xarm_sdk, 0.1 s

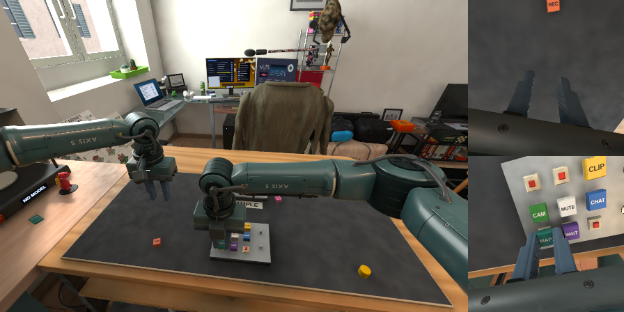R 406 44 52, 0 0 -100, -7 -100 0, 18. L 512 226 106, -1 0 -100, 6 100 0, 30. Base. Camera 119 3 492, 84 3 -53, 3 -100 0
right.set_servo_cartesian([406.4, 43.5, 52.4, -179.9, 0.0, -4.0])
right.set_gripper_position(136)
left.set_servo_cartesian([511.7, 226.3, 105.9, 179.9, -0.3, 176.5])
left.set_gripper_position(228)
base.move(0.0, 0.0, 0.0)

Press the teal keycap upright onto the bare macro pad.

right.set_servo_cartesian([406.4, 43.5, 47.3, -179.9, 0.0, -4.0])
right.set_gripper_position(0)
left.set_servo_cartesian([511.7, 226.4, 105.9, 179.9, -0.3, 176.5])
base.move(0.1, 0.2, 0.0)
